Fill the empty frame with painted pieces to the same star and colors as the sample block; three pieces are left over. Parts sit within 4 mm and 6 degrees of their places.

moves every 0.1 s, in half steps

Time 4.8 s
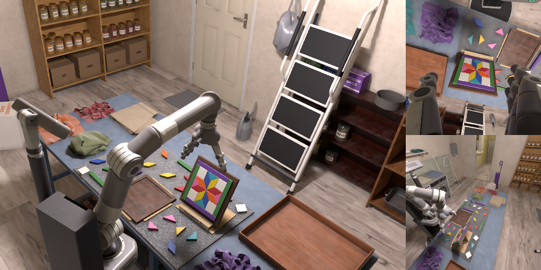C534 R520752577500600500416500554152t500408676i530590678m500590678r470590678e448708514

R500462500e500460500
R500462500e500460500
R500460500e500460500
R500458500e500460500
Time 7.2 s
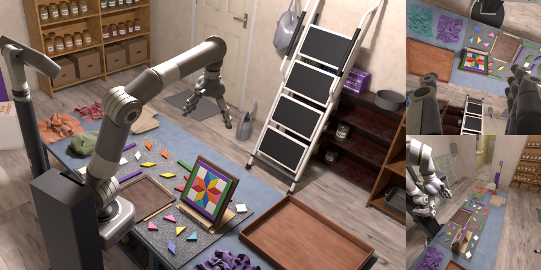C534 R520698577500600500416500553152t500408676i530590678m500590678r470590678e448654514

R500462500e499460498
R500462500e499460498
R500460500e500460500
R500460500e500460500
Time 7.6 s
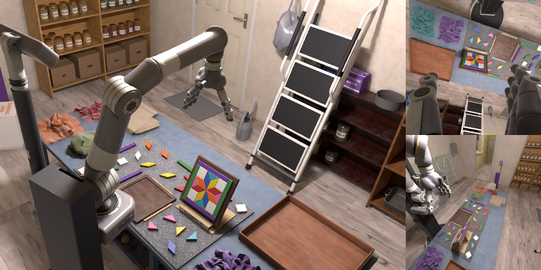C534 R520689577500600500416500554152t500408676i530590678m500590678r470590678e448645514

R500460500e500460500
R500460500e500460500
R500460500e500460500
R500460500e499460498
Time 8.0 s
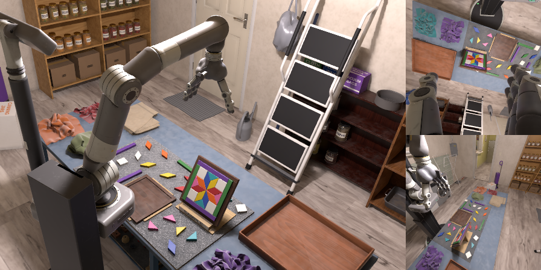C534 R520680577500600500416500554152t500408676i530590678m500590678r470590678e448636514

R499464498e497460500
R499470498e496460498
R498476501e499466498
R500482500e500478500
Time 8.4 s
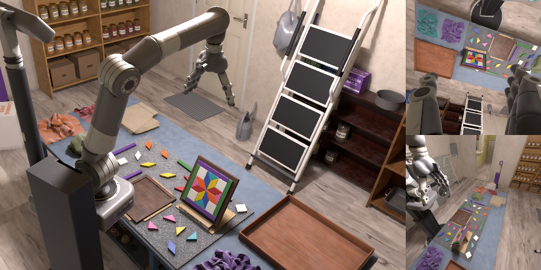C534 R520673577500600500415500553152t500408676i530590678m500590678r470590678e448627513

R502488499e500488500
R500494500
hold
hold
hold
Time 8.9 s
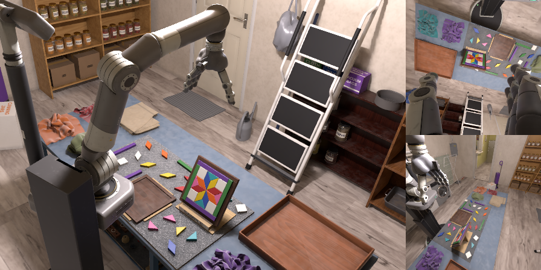C534 R520672577500600500416500553152t500408676i530590678m500590678r470590678e448625513

B500500501
B500500509
B500500526
B500500543
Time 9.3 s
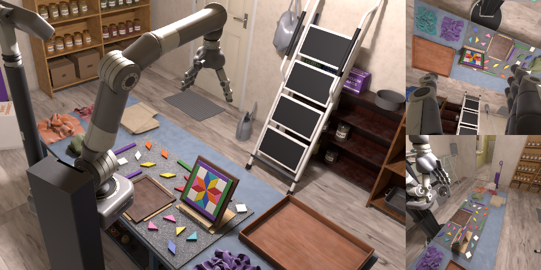C534 R516672582500600500413500549152t500408676i530590678m500590678r470590678e448626515

B500500553
R497498502 B500500554
B500500545
R502500499 B500500530
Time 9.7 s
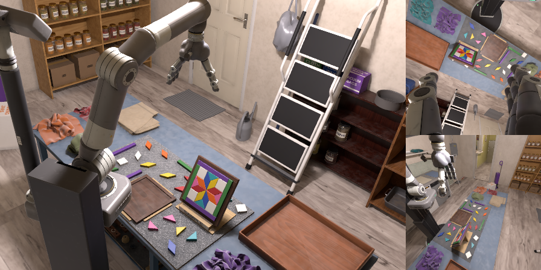C534 R503671597500600500406500535152t500408676i530590678m500590678r470590678e446625520

B500500512
R504500498
hold
hold
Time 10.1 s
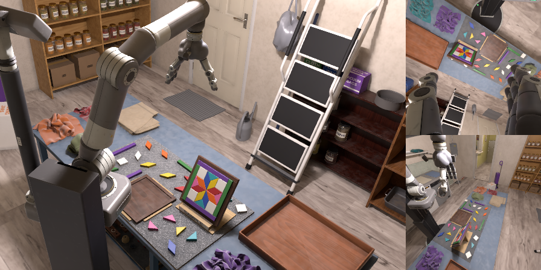C534 R503672598500600500406500534152t500408676i530590678m500590678r470590678e446626521

hold
Ri500501500r500501500
Ri500507497r500507497
Ri500517491r500517491
Ri500523487r500523487
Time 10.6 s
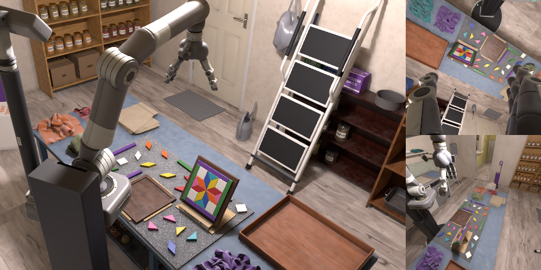C534 R503672598500600500406500534152t500408676i530597675m500590678r470597675e446626520

R500500500i500522487r500522487
Ri500519487r500519487
Ri500512491r500512491
hold
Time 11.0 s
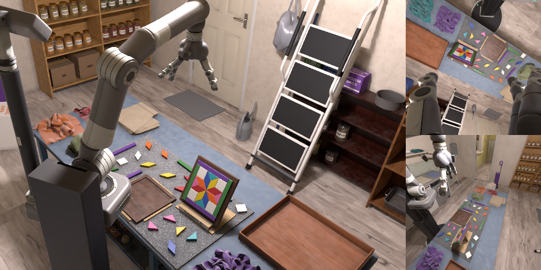C534 R503672598500600500406500534152t500407676i530622659m500590678r470622659e446626520

hold
hold
hold
R501502502
R502506504501502502500
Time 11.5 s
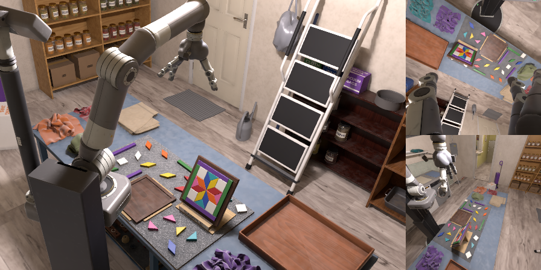C534 R503672598500600500406500534152t500407676i530625657m500590678r470625657e446626520

R502508504503504505500
R504510505503504505500e508502503
R506512508503506505500e509502505
R503516512503508507500e514504502
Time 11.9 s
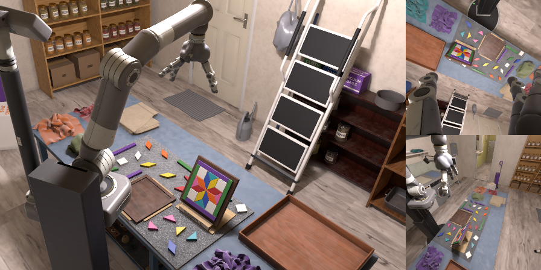C534 R503674599496600502408496538152t500407676i530625657m500590678r470625657e448626521

R505520511504508509500e517506503
R508522512505508511500e518508505
R507524514505510511500e520508506
R506528517504512513500e523508507
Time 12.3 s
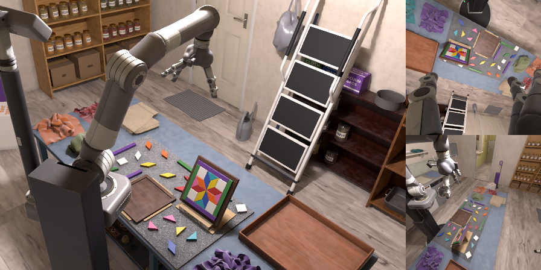C534 R505679602488599506411487544152t500407676i530625657m500590678r470625657e453628522

R507534519504512513500e525510510
R509536522504512513500e526512512
R507540523503514516500e529512515
R504544527502516517500e528512517
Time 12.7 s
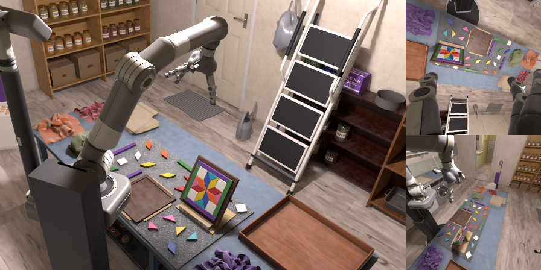C534 R506687607477597509418476553152t500407676i530625657m500590678r470625657e459631525

R505548529502518517500e529516519
R504550531502518517500e528518522
R503554534500520518500e528518526
R501560535498522519500e528518531
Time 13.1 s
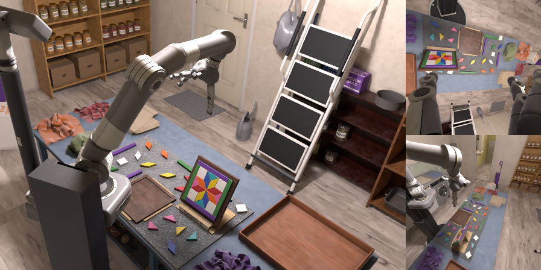C534 R506699614465593513431465564152t500407676i530625657m500590678r470625657e466635530

R499564536496522520500e527522533
R498568537493522519500e527524538
R494572538491522518500e524524541
R492574539491524518500e521524543
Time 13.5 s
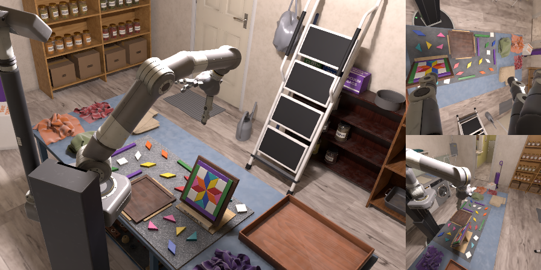C534 R506712622455588515447460575152t500407676i530625657m500590678r470625657e473641539

R492578539490526516500e518526547
R491580537487526515500e515528550
R489582537485526514500e510530553
R486586536483526510500e506530555
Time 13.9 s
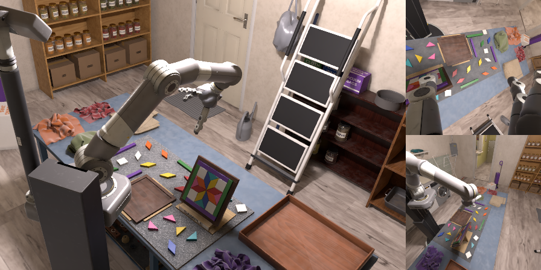C534 R504732632446583516471464589152t500407676i530625657m500590678r470625657e477648551

R485588534482526509500e503530556
R484588532482526509500e497532559
R485588529481528507500e494532561
R486588527479528503500e489532561
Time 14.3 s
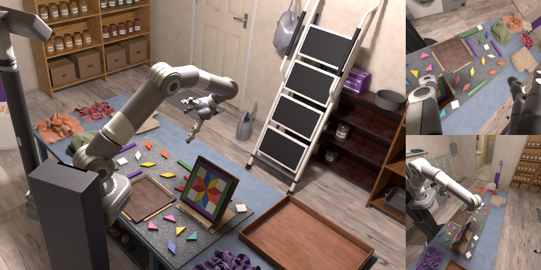C534 R500752639442580515493477597152t500407676i530625657m500590678r470625657e477656564

R486586522478526500500e483532561
R487584519478526500500e478534560
R491582518479526497500e475534559
R493578517480526494500e470532557
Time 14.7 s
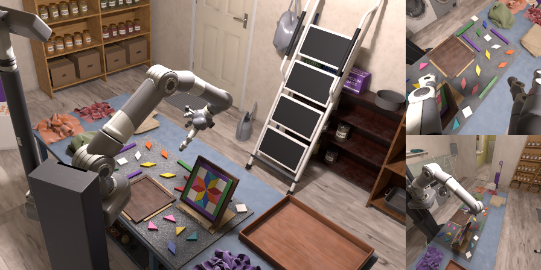C534 R498771644444582511513495599152t500407676i530625657m500590678r470625657e473664578

R494572514480524492500e464530555
R496570511481524489500e462530554
R499564512482524486500e458530551
R503558510482522486500e455532549
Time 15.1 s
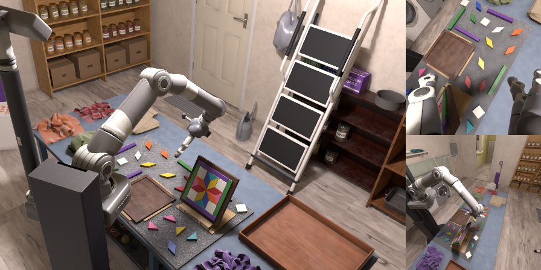C534 R497787646452587508532509594152t500407676i530625657m500590678r470625657e466672591

R505552511484520485500e451532546
R506546513487520482500e451528541
R506538513489518481500e451524537
R509532514490518480500e450524535
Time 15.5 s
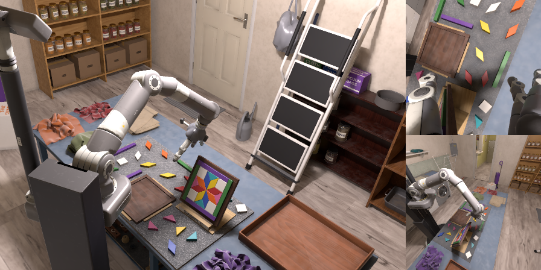C534 R499798649463593504548515587152t500407676i530625657m500590678r470625657e456679600

R511528514491516482500e450526531
R510522515493514481500e451526528
R510516517495514480500e450522524
R510510520498512481500e451522523
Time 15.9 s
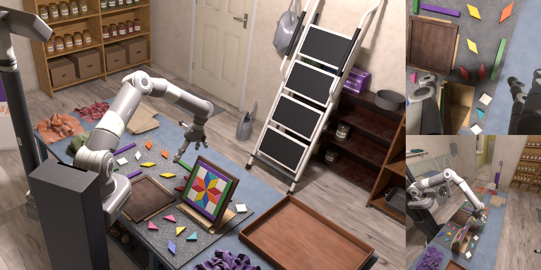C534 R502803652477597502560513579152t500407676i530625657m500590678r470625657e445685607

R508506521498512483500e452522521
R508504521498510483500e455520517
R508500521499508485500e460518513
R508498521501508484500e461516512
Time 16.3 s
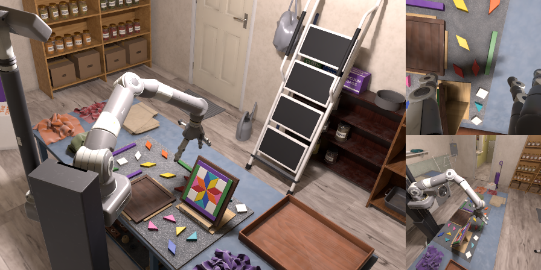C534 R504804657489599502568506574152t500407676i530625657m500590678r470625657e436690611

R507496519502506486500e462514509
R502494519501506488500e469514508
R502494517502506490500e472512507
R502494514502504490500e476508505
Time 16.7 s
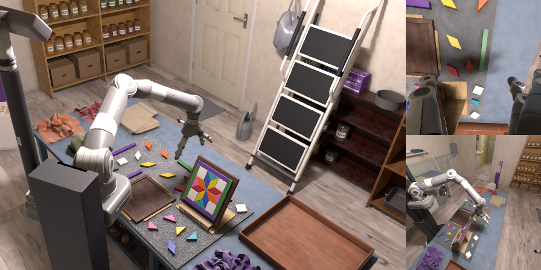C534 R505803661498600503571499570152t500407676i530625657m500590678r470625657e429693613

R503496512501502493500e479510503
R501496511502502495500
R500496509502502495500
hold
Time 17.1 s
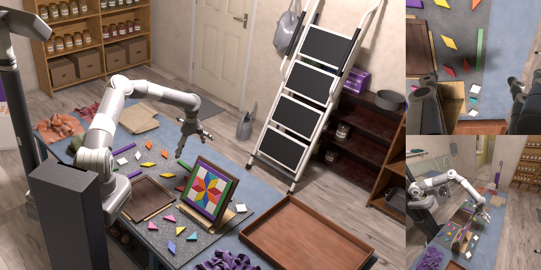C534 R506802664504600504573494568152t500407676i530625657m500590678r470625657e425695613

hold
hold
R501502502t500501500m500499500
R501518506t500509500m500491500
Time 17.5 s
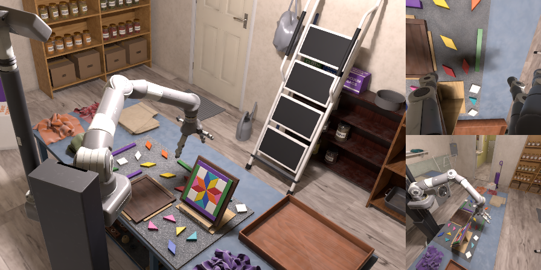C534 R506802665504600504573494569152t500408676i530625657m500589678r470625657e425695614

R500538513t500512500m500488500
R499564521t500511499m500489499
R500582529t500509499m500490499
R501590530t500507500m500489500e521574507
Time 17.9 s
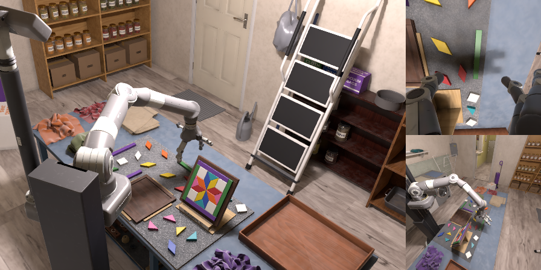C534 R506815669504600503573495569131t500421676i530625657m500575678r470625657e429705615

R500592529t500507500m500488500e520582506
R500590527t500507500m500488500
R500582527t500507500m500488500
R501562520t500507500m500488500
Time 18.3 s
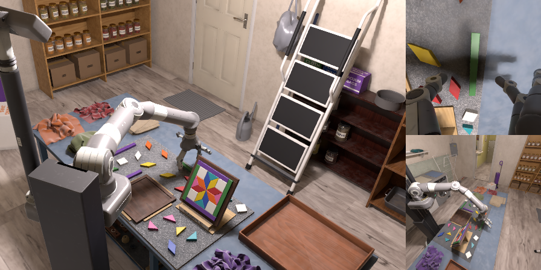C534 R506837676504600503573495569106t500430676i530625657m500559678r470625657e435723615

R501540511t500508499m500488500
R501518506t500509500m500488498
Rt500509499m500488492
R500500500t500510500m500488487
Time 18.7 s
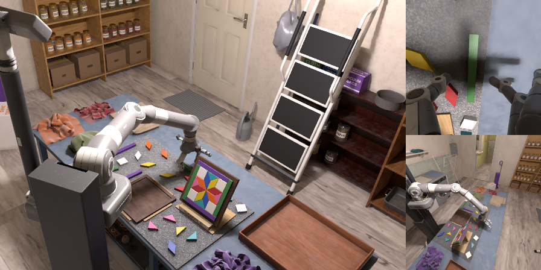C534 R506840677504600504573494569080t500439676i530625657m500543673r470625657e437727615

Rt500510500m500488485
Rt500510500m500489490
Rt500510497m500491495
Rt500512490m500498498
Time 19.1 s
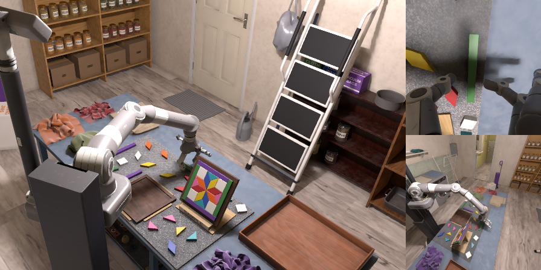C534 R506840677504600504573494569055t500451674i530625657m500530661r470625657e437727615

Rt500512486m500497499
Rt500512485
Rt500511490m500498500
Rt500508495
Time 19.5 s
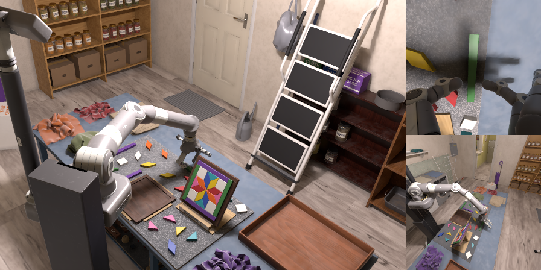C534 R506840677504600504573494569040t500465659i530625657m500528660r470625657e437727615

Rt500499504i500499501m500497499r500499501
Rt500499504i500495504m500489496r500495504
Rt500499500i500501500m500500501r500501500
R500506500t500503498i500501499m500501501r500501499
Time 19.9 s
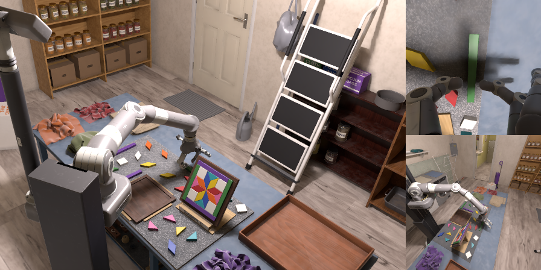C534 R506841677504600504573494569033t500467660i530623658m500523659r470623658e437727615

R500522500t500505496i500498501m500496500r500498501
R502534499t500503499i500501499m500500501r500501499
R502536499t500503499i500501499m500498500r500501499
R500530500t500503500i500503498m500503501r500503498
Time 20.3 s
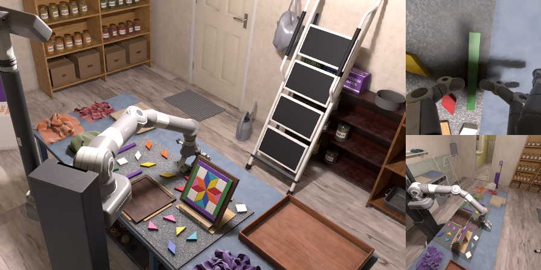C534 R506848677504600504573494569029t500470658i530624658m500522660r470624658e439732614

R500516500
R500506500
hold
Rm500501500
hold
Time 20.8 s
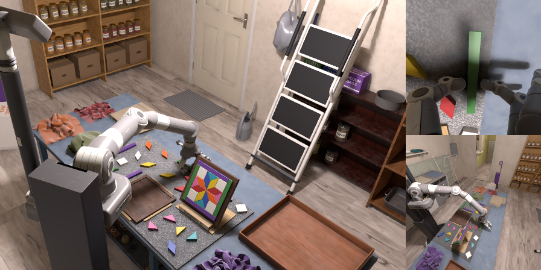C534 R506849677504600504573494569029t500472658i530625657m500525660r470625657e440734613

hold
Rt500505500m500495500
hold
Rt500505500m500495500
Rt500503500m500495500
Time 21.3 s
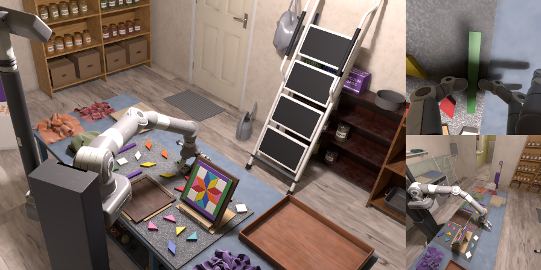C534 R506849677504600504573494569020t500477658i530625657m500520660r470625657e440733613

Rt500503500m500495500
Rt500503500m500495500
Rt500498500m500495500
Rt500500499i500499501m500498499r500499501
Rt500502498i500496504m500497497r500496504
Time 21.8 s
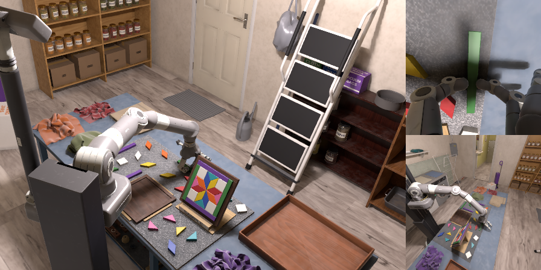C534 R506849677504600504573494569015t500477658i530625657m500515660r470625657e440733613

Ri500493506m500498498r500493506
Rt500504499i500492506m500497499r500492506
R500498500i500494504r500494504
R500494500i500498501m500496499r500498501
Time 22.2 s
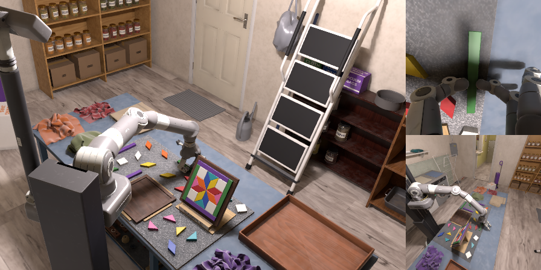C534 R506849677504600504573494569014t500479658i530613667m500516660r470613667e440733613

R500488500i500502499r500502499
R500476500m500495498
R500456500
R491448495499504498500e467462509
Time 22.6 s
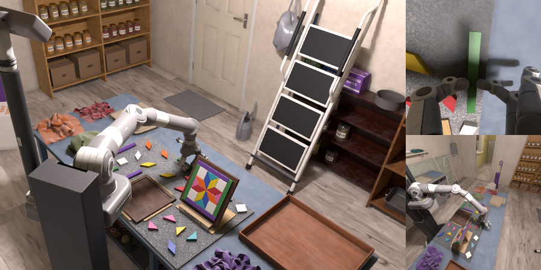C534 R506843677504600504573494569014t500479658i530612668m500516660r470612668e438728614

R473462480499516498500e443464512
R448480465500528500500
R421484451500540500500
R402484443498550501500
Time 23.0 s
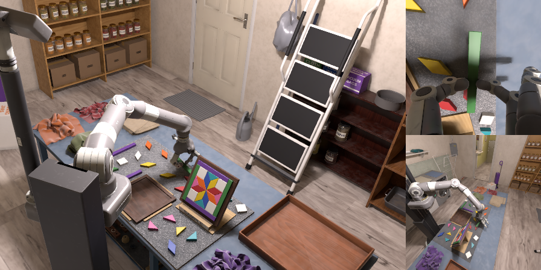C534 R498838671506600504583493556014t500479658i530612667m500516660r470612667e421718617

R392488441498554501500e378466490
R391492439498554501500e381478484
R395494435498554501500e387486477
R399496429498556501500
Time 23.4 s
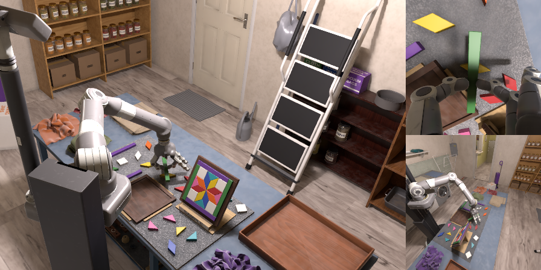C534 R471835656507600502599493513014t500479658i530612667m500516660r470612667e394712613

R409500417498558501500
R426502407498560501500
R451506395498562501500e433494468
R478508384496558502500e456500477
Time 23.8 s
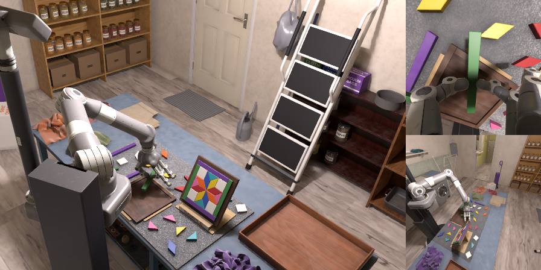C534 R454835635507600499594493466014t500479658i530612667m500516660r470612667e375709606

R506510379497552504500e486502494
R530512383499546503500
R546514393498538501500
R548514410498530501500
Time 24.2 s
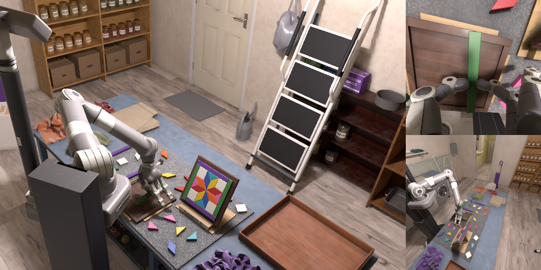C534 R459838609505600497576494435014t500479658i530612667m500516660r470612667e376710606

R533518440498520501500
R521518465500510500500
R510510484499504498500
R503502496
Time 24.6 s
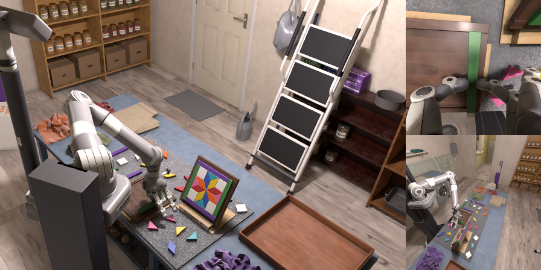C534 R465841600505600496569494428014t500479658i530612667m500516660r470612667e382713609

hold
hold
R501504502
R501508502t500502499
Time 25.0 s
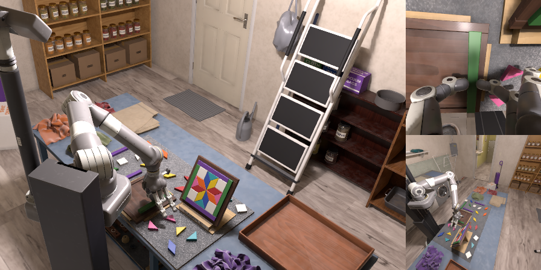C534 R465841600505600496569494428014t500479658i530612667m500516660r470612667e382714609

R500510500
R502510499i500503498m500496498r500503498e503514501
R502514499i500504497r500504497e503518501
R500518500t500501500e502518504
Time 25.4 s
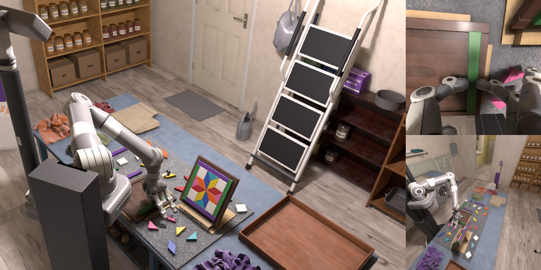C534 R465844600505600496569494428014t500479658i530615666m500516660r470615666e382716610

R500514500e500514500
R502508499i500502499r500502499
R502504499
hold
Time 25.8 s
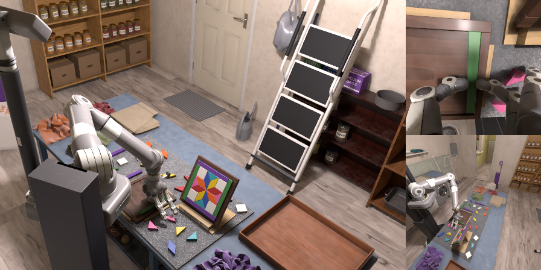C534 R465846600505600496569494428014t500478658i530616664m500515660r470616664e382718610

Rt500502499m500497498
hold
hold
Rt500501499m500498499
R502498499t500500501i500501500m500499500r500501500
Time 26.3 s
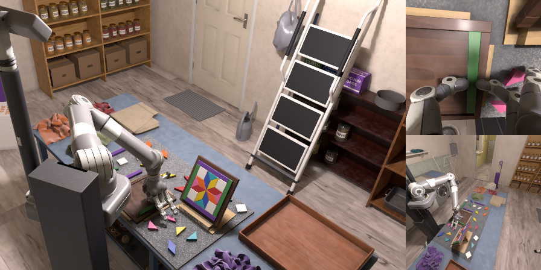C534 R465846600505600496569494428014t500478658i530616664m500515660r470616664e382718610

R502496499t500498500i500501500m500501500r500501500
R500492500t500497500m500503500
R500480500t500495500i500501499m500507500r500501499
R497470504t500494500i500504497m500509500r500504497
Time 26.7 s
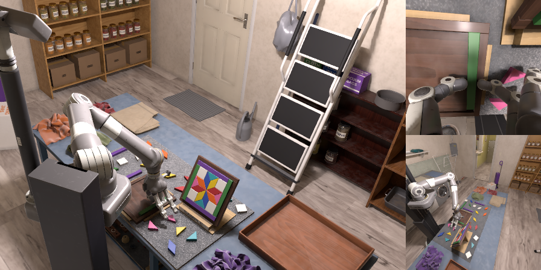C534 R465843600505600496569494428021t500475659i530616665m500520660r470616665e382716610

R485472519t500496500i500506495r500506495
R470476534t500498499i500505496r500505496
R452482557i500505496m500502500r500505496e458478478
R437486572498502501500i500504496r500504496e449482473
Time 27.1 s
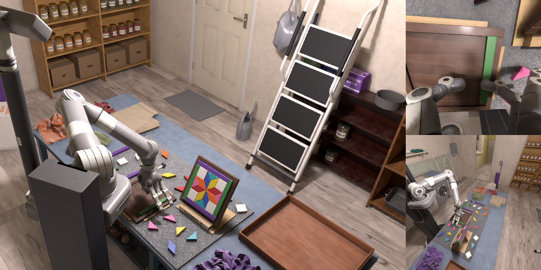C534 R459838608505600496569494428029t500472658i530621661m500525660r470621661e376710606

R429490579e450492471
R428494581i500504496r500504496
R430498580i500503497r500503497
R431500582501502502500
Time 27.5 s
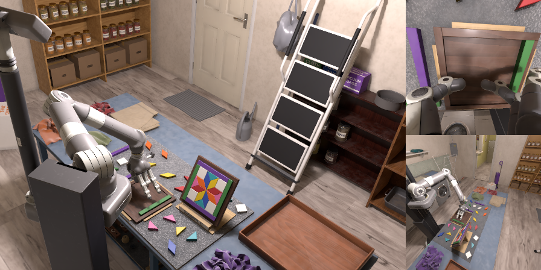C534 R443837626505600495568493427030t500472657i530620661m500525660r470620661e366709600

R432504580e472516483
R432508580i500503497r500503497
R432514575502500499500
R439518567502502499500i500503497r500503497
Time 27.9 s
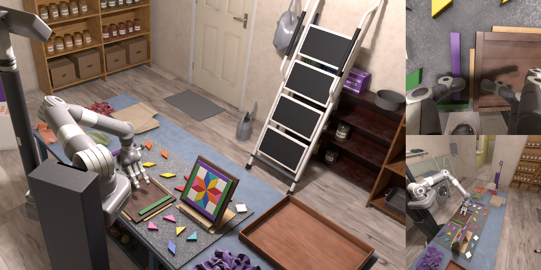C534 R428839644505600495567493426030t500472657i530619662m500526660r470619662e360714597

R455524550i500503497r500503497
R475528530i500503497r500503497
R491518513i500503497r500503497
R499506503
